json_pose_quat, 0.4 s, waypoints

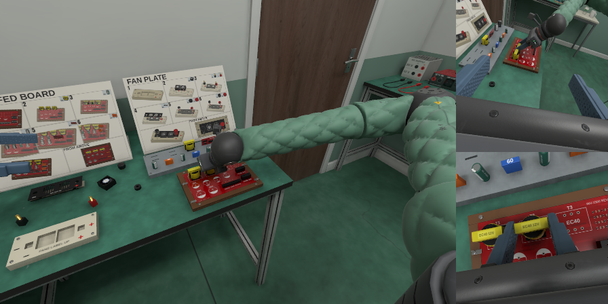R 695 -249 46, 65 0 -76, -1 -100 0, 43. L 634 161 279, 6 -96 -27, -100 -7 4, 110. Base. Camera 139 -39 541, 72 -36 -59, -45 -90 0
{"right": {"position": [0.695, -0.249, 0.046], "rotation": [0.000, -0.939, 0.004, -0.344], "gripper": 0.043}, "left": {"position": [0.634, 0.161, 0.279], "rotation": [0.425, 0.591, -0.533, 0.431], "gripper": 0.110}, "base": [0.000, 0.000, 0.000]}

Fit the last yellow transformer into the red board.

{"right": {"position": [0.695, -0.249, 0.048], "rotation": [0.001, -0.939, 0.004, -0.344], "gripper": 0.057}, "left": {"position": [0.634, 0.161, 0.280]}}
